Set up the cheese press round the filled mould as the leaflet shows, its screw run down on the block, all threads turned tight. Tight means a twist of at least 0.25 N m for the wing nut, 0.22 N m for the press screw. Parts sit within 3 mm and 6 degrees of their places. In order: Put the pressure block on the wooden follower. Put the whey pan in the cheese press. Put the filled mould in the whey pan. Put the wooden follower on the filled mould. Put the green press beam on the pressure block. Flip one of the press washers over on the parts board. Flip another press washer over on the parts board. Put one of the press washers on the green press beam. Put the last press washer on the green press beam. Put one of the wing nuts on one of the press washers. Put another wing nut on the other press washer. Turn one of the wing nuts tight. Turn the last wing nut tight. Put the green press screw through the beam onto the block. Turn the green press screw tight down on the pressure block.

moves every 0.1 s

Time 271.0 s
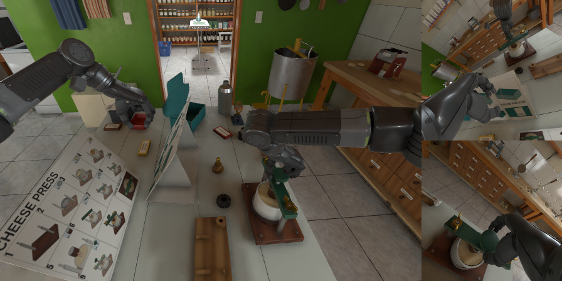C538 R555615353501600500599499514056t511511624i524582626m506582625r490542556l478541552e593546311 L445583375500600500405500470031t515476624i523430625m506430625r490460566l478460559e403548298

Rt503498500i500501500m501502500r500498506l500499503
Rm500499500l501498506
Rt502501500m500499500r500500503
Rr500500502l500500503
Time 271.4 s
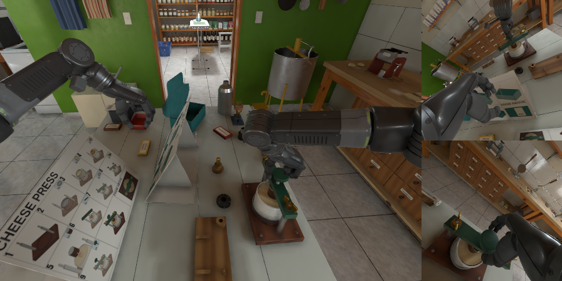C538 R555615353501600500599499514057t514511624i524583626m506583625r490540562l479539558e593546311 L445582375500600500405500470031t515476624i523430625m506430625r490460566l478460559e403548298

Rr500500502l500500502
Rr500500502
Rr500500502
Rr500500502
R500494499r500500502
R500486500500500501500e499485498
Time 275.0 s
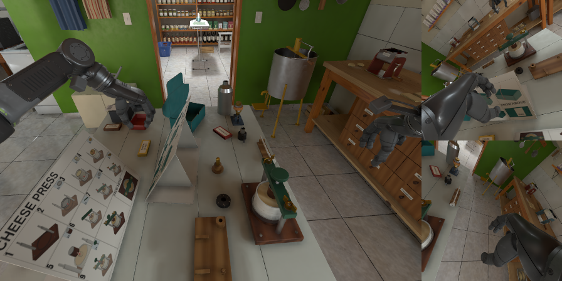C538 R606586347500600500530500595057t515511624i524583626m506583625r490540566l478539559e636553255 L445582376500600500405500470031t515476624i523430625m506430625r490460566l478460559e403548298

done
